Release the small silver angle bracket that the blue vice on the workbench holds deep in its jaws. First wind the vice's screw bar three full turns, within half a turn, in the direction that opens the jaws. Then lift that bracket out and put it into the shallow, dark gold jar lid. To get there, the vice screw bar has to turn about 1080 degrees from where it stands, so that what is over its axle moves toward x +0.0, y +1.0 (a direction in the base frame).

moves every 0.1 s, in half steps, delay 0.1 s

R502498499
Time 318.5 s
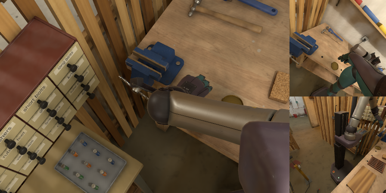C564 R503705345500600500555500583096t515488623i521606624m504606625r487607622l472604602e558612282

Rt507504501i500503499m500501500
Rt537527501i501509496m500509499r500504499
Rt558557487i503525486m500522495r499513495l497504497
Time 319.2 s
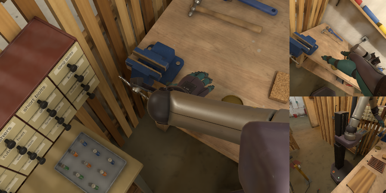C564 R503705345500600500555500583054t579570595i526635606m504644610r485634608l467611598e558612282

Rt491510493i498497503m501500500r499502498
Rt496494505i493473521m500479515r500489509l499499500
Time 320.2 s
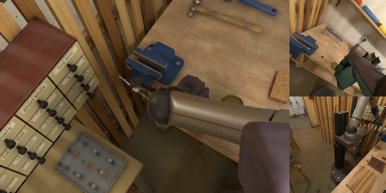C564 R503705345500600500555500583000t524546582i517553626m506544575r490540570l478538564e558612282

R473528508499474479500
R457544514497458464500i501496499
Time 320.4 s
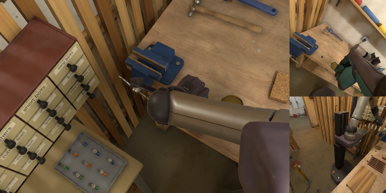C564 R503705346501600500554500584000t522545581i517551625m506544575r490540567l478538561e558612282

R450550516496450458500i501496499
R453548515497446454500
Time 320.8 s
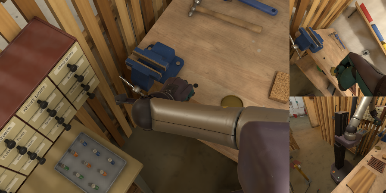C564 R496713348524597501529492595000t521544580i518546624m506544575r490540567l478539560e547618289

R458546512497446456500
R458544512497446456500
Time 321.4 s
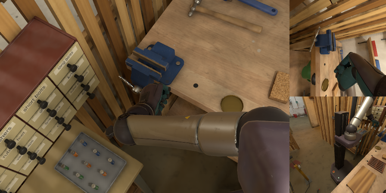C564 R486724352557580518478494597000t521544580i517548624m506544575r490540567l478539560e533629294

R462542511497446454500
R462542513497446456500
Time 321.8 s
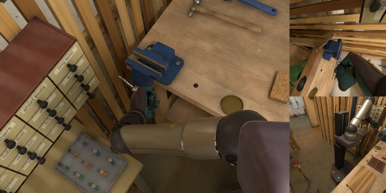C564 R479731355568564537448506585000t521544580i517548624m506544575r490540567l478539560e526636295

R463544515497446456500
R462544517497446456500
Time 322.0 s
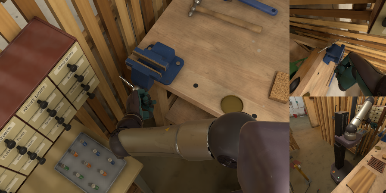C564 R476734357569555547436515576000t521544580i517548624m506544575r490540567l478539560e523640296

R464546520497444456500
R464546526497444456500
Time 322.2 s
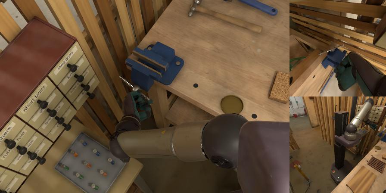C564 R472738359568546558428525565000t521544580i517548624m506544575r490540567l478539560e520643296

R467546533497444456500
R474542551498452460500
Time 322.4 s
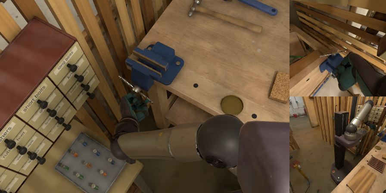C564 R469742361563538568422536552000t521544580i517548624m506544575r490540567l478539560e518646297

R485532573498462468500
R482514586499476481500
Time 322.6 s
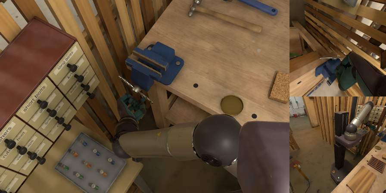C564 R466745365556531577421546539000t521544580i517548624m506544575r490540567l478539560e517649299

R467492588498488491500
R450482574
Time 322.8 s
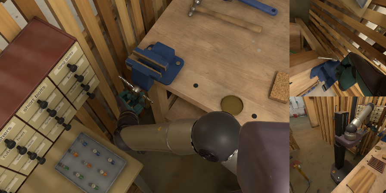C564 R464747373552527581421553532000t521544580i517548624m506544575r490540567l478539560e517652302

R444488558
R456498534
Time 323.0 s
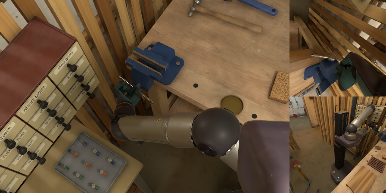C564 R460746380550527582422554531000t521544580i517548624m506544575r490540567l478539560e517656305

R477500519
hold
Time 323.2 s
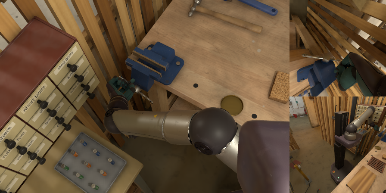C564 R455746384551527582422554531000t521544580i517548624m506544575r490540567l478539560e515662307

hold
hold
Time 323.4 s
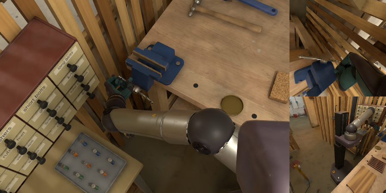C564 R454746385550527582422554531000t521544580i517548624m506544575r490540567l478539560e515662307

hold
hold
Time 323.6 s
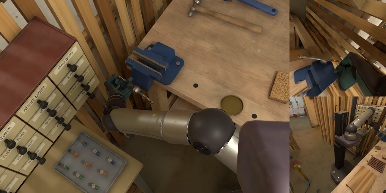C564 R454746385550527582421554530000t521544580i517548624m506544575r490540567l478539560e515662307

hold
R503496497
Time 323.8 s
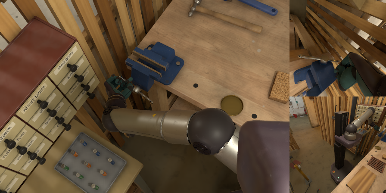C564 R454746385550527582421554530000t521544580i517548624m506544575r490540567l478539560e515662307

hold
hold
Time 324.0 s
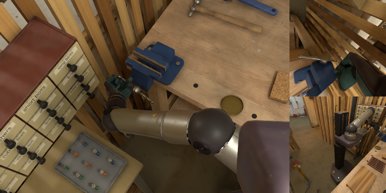C564 R454746385550527582421554530000t521544580i517548624m506544575r490540567l478539560e515661307

hold
R500500500
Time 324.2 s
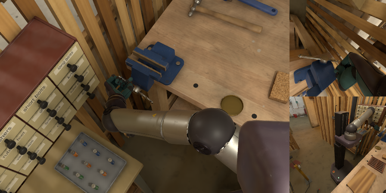C564 R454745385550527582421554530000t521544580i517548624m506544575r490540567l478539560e515661307

R490506506
R478518515
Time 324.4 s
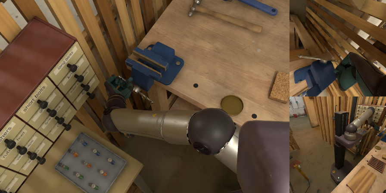C564 R454745385550527582421554530000t521544580i517548624m506544575r490540567l478539560e515661307

R465540522
R460562525
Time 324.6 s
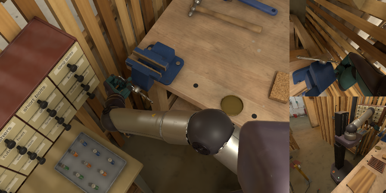C564 R453746386550527582421554531000t521544580i517548624m506544575r490540567l478539560e514664307

R469582517
R486594505e480596505
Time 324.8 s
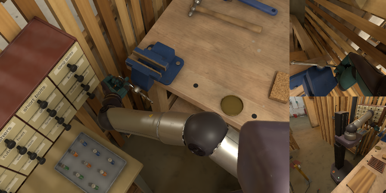C564 R449751388551527582422554531000t521544580i518545623m506544575r490540567l478539560e512671308

R511604488i499504501e491568504
R534598474i499504501
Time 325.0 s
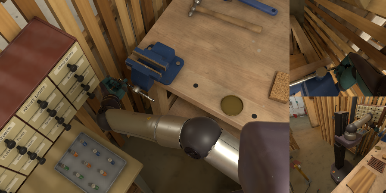C564 R447757389551527582421554531000t521544580i518544623m506544575r490540567l478539560e510679309

R558576459
R574554447i499504501
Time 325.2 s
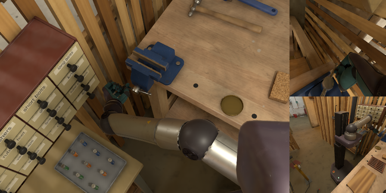C564 R448766388550527582421554531000t521544580i518546624m506544575r490540567l478539560e509683309

R585524442
R588498440i499503501
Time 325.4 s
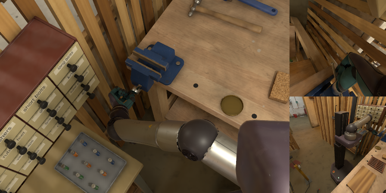C564 R453771384550526582421553531000t521544580i517547624m506544575r490540567l478539560e509680308

R582464445
R570438454i500499500
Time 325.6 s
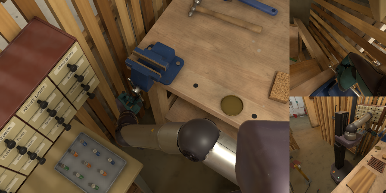C564 R460772380550527583421553530000t521544580i517552626m506544575r490540567l478539560e510674306

R550416467i501494498
R527402482i502490497
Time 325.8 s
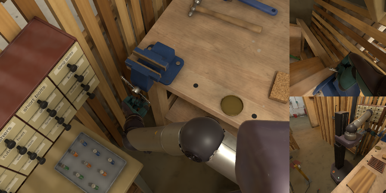C564 R466768375549527583421553530000t521544580i516558627m506544575r490540567l478539560e511666304

R500396500i502488497e532436498
R475400516i502485496
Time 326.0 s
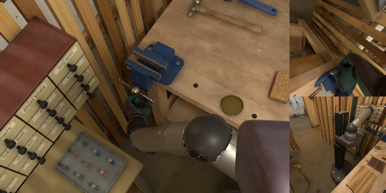C564 R469761373550527583421554530000t521544580i516558627m506544575r490540567l478539560e514658303

R453418531i501488496
R433440543
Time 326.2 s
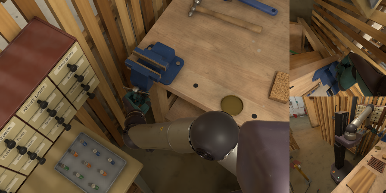C564 R468752374550527582421554530000t521544580i517551626m506544575r490540567l478539560e516653303

R421472550i500498499
R416500553i499503501
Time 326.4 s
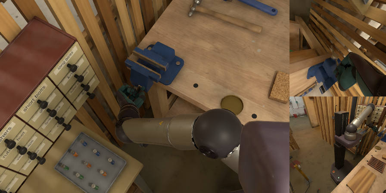C564 R463746377550527582421554531000t521544580i518542622m506544575r490540567l478539560e517654304

R423530548i499505503
R434556541i498508504
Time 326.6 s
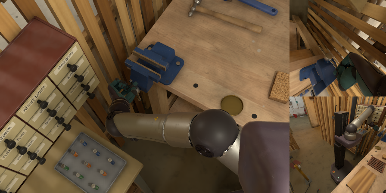C564 R456745382551527582422554531000t521544580i519539620m506544575r490540567l478539560e515659305

R453580529i498509504
R473598516
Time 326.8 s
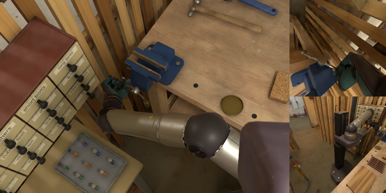C564 R450748386551527582422554531000t521544580i519539621m506544575r490540567l478539560e512668307

R501606498
R525604482i499504502
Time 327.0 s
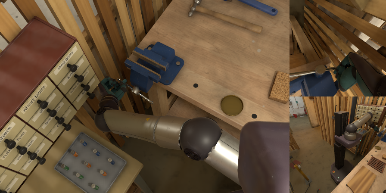C564 R446755388551527582422554531000t521544580i518543623m506544575r490540567l478539560e510678308

R551588464i499505502e495510495
R568572452i499506502e502480494
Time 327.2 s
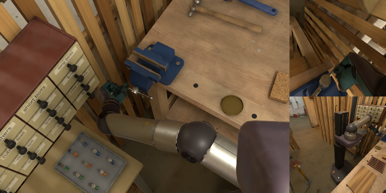C564 R447764388550527582421554531000t521544580i518545624m506544575r490540567l478539560e508682307

R581544443
R588516440i499502500
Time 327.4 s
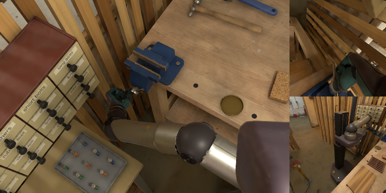C564 R451770384550526582421553531000t521544580i517550625m506544575r490540567l478539560e508681307

R585482442i499500500
R578454448
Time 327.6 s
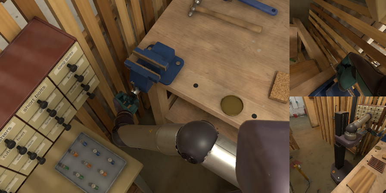C564 R458772380550527583421553530000t521544580i516556627m506544575r490540567l478539560e509675305

R560428460i500496499
R538412473i501491498
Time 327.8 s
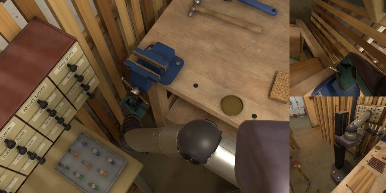C564 R464769375550527583421553530000t521544580i515560627m506544575r490540567l478539560e510667303

R511402490i502487497
R486396507i502485497
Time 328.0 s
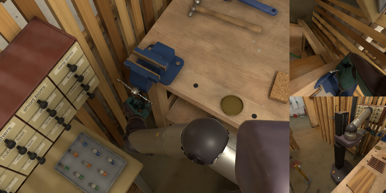C564 R468762373550527583421554530000t521544580i515562628m506544575r490540567l478539560e512660301

R461408523i502485496
R441426536i501490497
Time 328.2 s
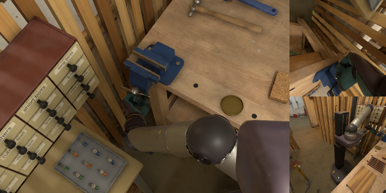C564 R468754373550527582421554530000t521544580i516555627m506544575r490540567l478539560e515654301

R426460547i501493497
R419488551i501495498
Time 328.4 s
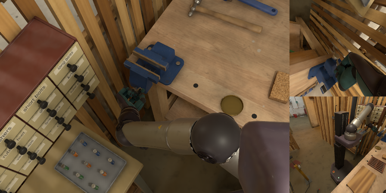C564 R463747375550527582421554530000t521544580i518544623m506544575r490540567l478539560e516653301

R421520550i500498499
R428546545i500499500
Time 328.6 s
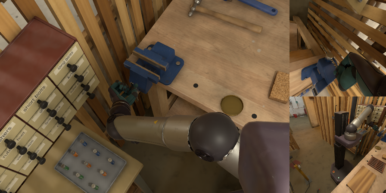C564 R456745380551527582422554531000t521544580i519539621m506544575r490540567l478539560e514657303

R444572533i499504502
R463592522
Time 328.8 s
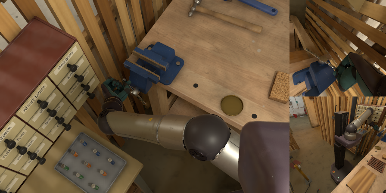C564 R450747384551527582422554531000t521543580i519537620m506544575r490540567l478539560e512666305

R491604504i498507503
R515606489i498508503
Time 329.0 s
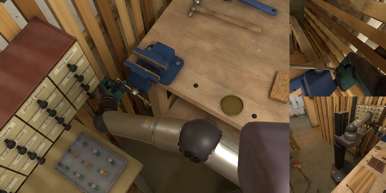C564 R445753386551527582422554531000t521543580i519539621m506544575r490540567l478539560e509675306

R542598472i498508503e494528498
R562580458i499505501
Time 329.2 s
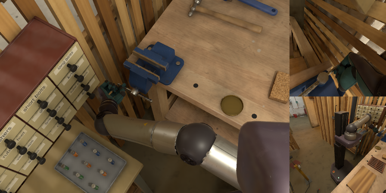C564 R446763386550527582421554531000t521544580i518544623m506544575r490540567l478539560e507682306

R578556446i499505501
R587530442
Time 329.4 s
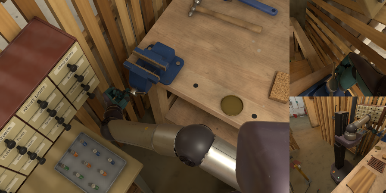C564 R449768384550526582421553531000t521544580i517548625m506544575r490540567l478539560e507682305

R588496440
R583468443i500497500
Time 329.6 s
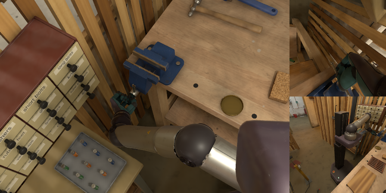C564 R455771380550526583421553531000t521544580i516555626m506544575r490540567l478539560e507677304

R568440454i501493499
R550418466
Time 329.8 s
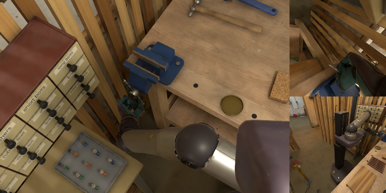C564 R462769375549527583421553530000t521544580i515561628m506544575r490540567l478539560e508669301

R525402484i502486497
R502396501i501485496
